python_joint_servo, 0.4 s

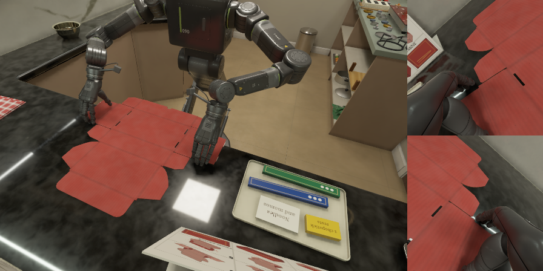R joints 51 46 -51 102 44 -75 44, 529 -229 19, -7 5 -100, 100 2 -7, 96, tips 15 -12 123, 21 106 124, 4 108 125, -13 107 122, -28 104 102. L joints 73 50 -80 96 55 -62 51, 549 236 20, -9 -5 -99, -100 2 9, 96, tips 15 12 123, 21 -106 124, 4 -106 125, -13 -107 122, -28 -104 102. Torso joints 291. Base. Camera 1055 417 621, -67 -23 -71, -37 93 4
right.servo_j([0.891, 0.807, -0.897, 1.778, 0.764, -1.302, 0.773])
right.gripper.move(0.096)
right.move_thumb(0.015, -0.012, 0.123)
right.move_index(0.021, 0.106, 0.124)
right.move_middle(0.004, 0.108, 0.125)
right.move_ring(-0.013, 0.107, 0.122)
right.move_little(-0.028, 0.104, 0.102)
left.servo_j([1.268, 0.877, -1.393, 1.676, 0.955, -1.086, 0.895])
left.gripper.move(0.096)
left.move_thumb(0.015, 0.012, 0.123)
left.move_index(0.021, -0.106, 0.124)
left.move_middle(0.004, -0.106, 0.125)
left.move_ring(-0.013, -0.107, 0.122)
left.move_little(-0.028, -0.104, 0.102)
torso.move(0.291)
base.move(0.000, 0.000, 0.000)

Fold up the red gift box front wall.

right.servo_j([0.895, 0.796, -0.900, 1.775, 0.765, -1.322, 0.785])
right.move_middle(0.003, 0.106, 0.126)
left.servo_j([1.247, 0.900, -1.395, 1.740, 0.918, -1.106, 0.957])
left.move_middle(0.004, -0.107, 0.125)
